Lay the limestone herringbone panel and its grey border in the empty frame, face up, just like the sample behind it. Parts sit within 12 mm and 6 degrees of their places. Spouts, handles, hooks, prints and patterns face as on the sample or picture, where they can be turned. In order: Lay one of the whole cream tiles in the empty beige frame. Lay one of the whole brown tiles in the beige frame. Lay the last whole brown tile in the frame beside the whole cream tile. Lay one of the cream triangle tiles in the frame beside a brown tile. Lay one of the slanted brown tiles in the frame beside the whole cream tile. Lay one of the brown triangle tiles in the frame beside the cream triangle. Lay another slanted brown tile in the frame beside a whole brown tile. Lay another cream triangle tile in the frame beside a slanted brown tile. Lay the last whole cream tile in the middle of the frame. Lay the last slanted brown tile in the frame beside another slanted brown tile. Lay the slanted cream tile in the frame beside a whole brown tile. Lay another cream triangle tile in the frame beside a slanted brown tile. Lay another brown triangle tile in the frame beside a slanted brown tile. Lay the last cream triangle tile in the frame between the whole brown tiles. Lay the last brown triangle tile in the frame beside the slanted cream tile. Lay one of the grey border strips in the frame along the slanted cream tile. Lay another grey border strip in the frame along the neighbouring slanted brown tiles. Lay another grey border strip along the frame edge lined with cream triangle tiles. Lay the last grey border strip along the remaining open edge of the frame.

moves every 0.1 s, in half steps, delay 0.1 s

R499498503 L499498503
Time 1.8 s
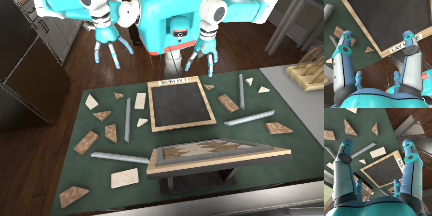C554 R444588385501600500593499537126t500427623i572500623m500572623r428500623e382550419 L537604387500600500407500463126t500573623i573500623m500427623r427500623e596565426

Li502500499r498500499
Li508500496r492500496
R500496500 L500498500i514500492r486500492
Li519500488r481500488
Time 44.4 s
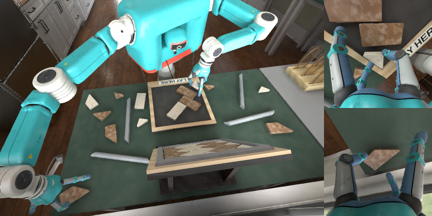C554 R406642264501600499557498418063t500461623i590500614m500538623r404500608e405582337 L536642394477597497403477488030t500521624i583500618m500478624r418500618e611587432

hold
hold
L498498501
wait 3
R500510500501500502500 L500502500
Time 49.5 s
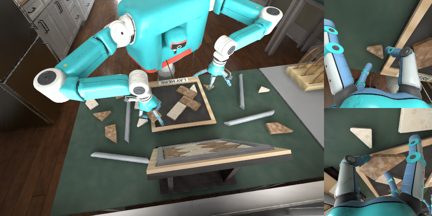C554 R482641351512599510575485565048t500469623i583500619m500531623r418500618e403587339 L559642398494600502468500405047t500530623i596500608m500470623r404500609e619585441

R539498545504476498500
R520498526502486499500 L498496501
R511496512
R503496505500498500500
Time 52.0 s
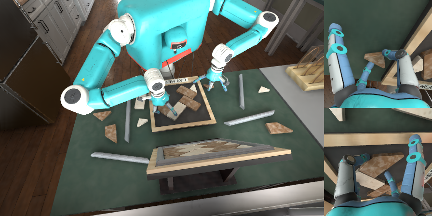C554 R492648362510598514559483579052t500467623i583500618m500533623r418500618e416601336 L559652398494600502468500405030t500521623i589500614m500477624r411500614e618590441

Ri510500493r490500493 L498496501
R498492501i507500495r493500495 L499486503i497500502r502500501
R498484501500502500500i504500497 L499476503r502500501
R492480497500504500500i502500498r497500498 L500470500
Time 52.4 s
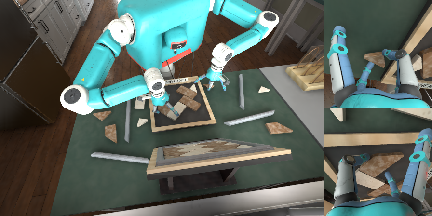C554 R492647362510598514560483578054t500466623i595500610m500534623r406500610e416600336 L558650399494600502468501405030t500521623i584500618m500478624r416500618e618590441

R479480490498506501500t500496500m500504500 L496468500498498501500
R450478477496514502500t500495500m500505500 L470466502492490502500
R419476461496524505500i502500498r499500499 L437466505485482501500
R396476450494530505500 L404472507478472500500
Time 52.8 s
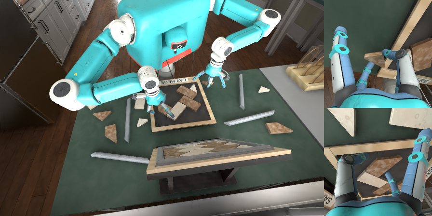C554 R484643358510599511566485573061t500463623i594500611m500537623r405500610e410594337 L554644398493600498473496404030t500521623i583500618m500478624r417500618e618587440

R387478443494534505500 L386482510473464500500
R385486443495534507500 L396494509476466501500
R384494441496534509500 L422502506482474500500
R386504440496534509500e512336559 L458502506491486500500
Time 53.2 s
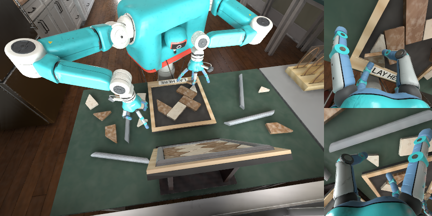C554 R460640345508600505583491555063t500462623i594500610m500538623r405500610e390564351 L532641399496598479495479402030t500521623i583500618m500478624r417500618e606590429

R387510439493534508500
R396510443495532507500
R408508453497528506500
R437504470498518505500
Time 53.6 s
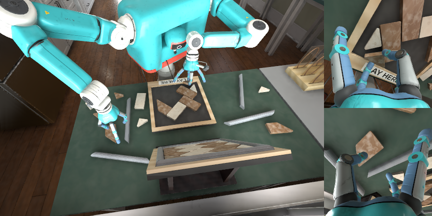C554 R436642332502600501594497533063t500462623i594500610m500538623r405500610e393538361 L529642400497597476499476403030t500521623i583500618m500478624r417500618e601592425

R468500485499510503500 L500498500
R488498495
hold
R498496501
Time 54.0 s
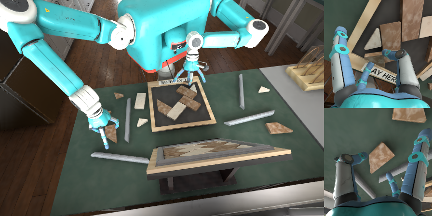C554 R430643328501600500597499526063t500462623i594500610m500538623r405500610e394535362 L529642400497597476499476403030t500521623i583500618m500478624r417500618e601592425

hold
hold
hold
R501510502 L499502498498498501500
R502522504 L499506498
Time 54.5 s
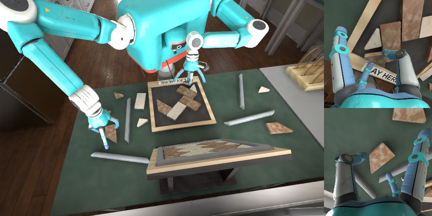C554 R429643328501600500596499526063t500462623i594500610m500538623r405500610e394535362 L529642400497597476499476403030t500521623i583500618m500478624r417500618e601592425

R501530502 L499508498500498500500
R500532500498500501500 L498508501
R498528501 L498510501
R499518503t500504500i502500498m500495500 L498512501
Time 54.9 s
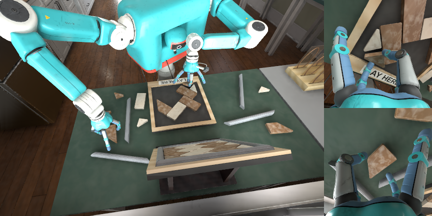C554 R430649329501600500596500526063t500462623i594500610m500538623r405500610e392541359 L529644399497597476501476403030t500521623i583500618m500478624r417500618e601593426

R499508503t500512500m500488500 L500512500
Rt500512500m500488500 L500510500
R500498500t500502499m500497499 L502506499
Rt500504498i501500499m500492497r501500500 L500504500t500496499m500507498
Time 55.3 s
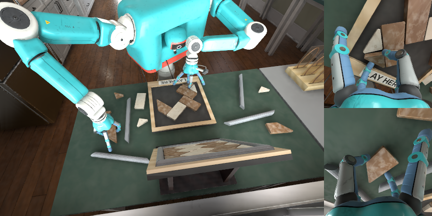C554 R430652329500600499596500526049t500469624i594500611m500531624r405500610e391544358 L529647399497597476501476403030t500521623i583500618m500478624r417500618e601595426

Ri498500501r503500502 L500502500t500499499m500503499
R498498501t500506499i497500502m500492498r504500503 Lt500501500m500499500
Ri497500502r503500502 Lt500502500m500498500
Rt500505499i499500501 Lt500503500m500496500
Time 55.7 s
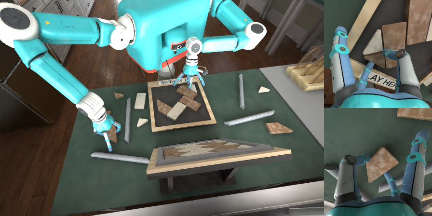C554 R430652329500600499596500526048t500469623i590500614m500531623r410500614e391544358 L529648399497597476501476403032t500522623i583500618m500477624r417500618e601595426

Rr499500499
Li502500499m500498500r498500499
Li508500495r492500495
Li510500493m500501500r490500493
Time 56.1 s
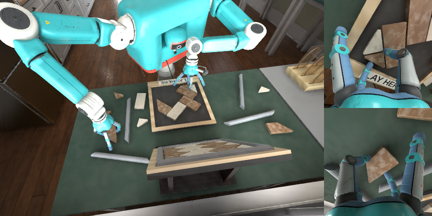C554 R430652329500600499596500526048t500470623i588500615m500531623r415500617e391544358 L529648399497597476501476403038t500525623i583500618m500474624r417500618e601595427

Li508500494r490500493
R500496500 Lr493500494
R500486500 L500492500i506500495
R500476500 L500486500r497500498
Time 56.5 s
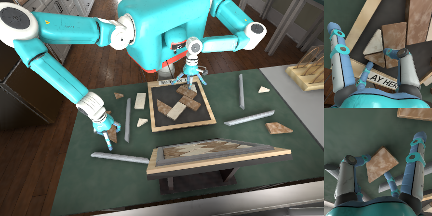C554 R430652329500600499596500526048t500470623i589500615m500531623r415500617e391544358 L529648399497597476501476403038t500525623i591500613m500474624r407500611e601595427

R501470502 L504480500
R501466502 L512478501t500503500i502500498m500497500
R504468503 L534480500502498499500t500504500m500496500
R512470505502498499500 L560482498504496498500
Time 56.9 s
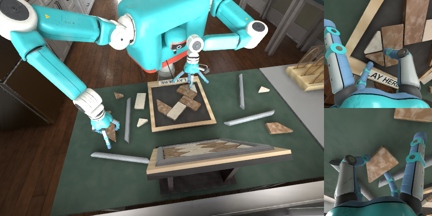C554 R430648329500600499596500526048t500470623i589500615m500531623r415500617e393538360 L530645398497597476501476403038t500525623i596500609m500475624r404500609e602593427

R534476509501492497500 L588482495506496499500
R557480514501488497500 L611480492509496500500
R584482519503484496500 L626480491509496500500e576460578
R607484524502480495500 L630480491508496498500
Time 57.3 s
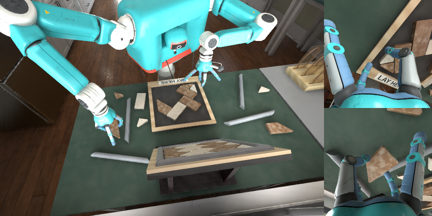C554 R437642331502600500595499531048t500470623i589500615m500531623r415500617e393538360 L549641398499598480503480402045t500529623i596500609m500471624r404500609e616588437

R617482525502478495500 L629482492508494498500
R619482526502478495500e501670436 L627488493509494500500
R622484527502476495500 L629496492509496500500
R626488530503474494500 L630504491508496498500
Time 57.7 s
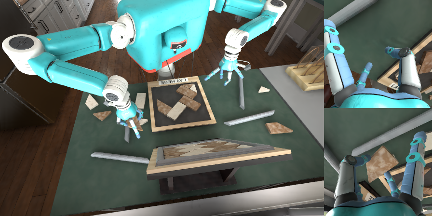C554 R462638336505600502589494546048t500469623i589500615m500531623r415500617e390566350 L577637396499599487507487401045t500529623i596500609m500471624r404500609e628581455

R627496531504474495500 L632512490510494497500
R626504530504476495500 L631514493510494497500
R627510529503476494500 L628514495509496500500
R627514529503476494500 L621512494506496499500
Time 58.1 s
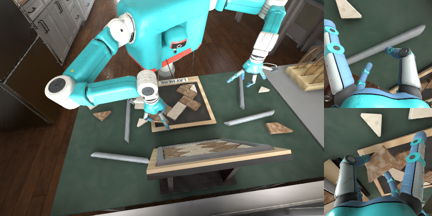C554 R489638343508599506578490562048t500469623i589500615m500531623r415500617e413592335 L606640395500600494511494401045t500529623i596500609m500471624r404500609e632578465

R623514529504476495500 L600508493506496499500
R616512528504476495500 L574502495506498499500
R594508526504480495500 L544498498
R571502520503486496500 L521498501
